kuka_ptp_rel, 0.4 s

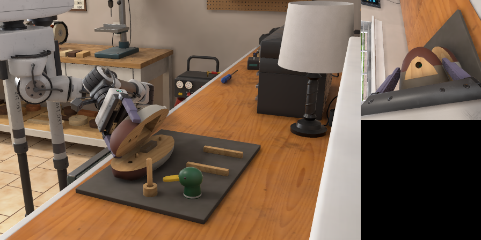R joints -63 77 72 137 135 65 23, 751 -94 1127, 83 -38 -41, -48 -12 -87, 106. Torso joints 675. Base. Camera 1457 -775 1508, -59 74 -33, 79 62 -1

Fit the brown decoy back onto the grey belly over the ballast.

PTP_REL {A1 2.11, A2 2.62, A3 -3.41, A4 -5.34, A5 -14.70, A6 3.20, A7 -0.10}
GRIP(96.9)
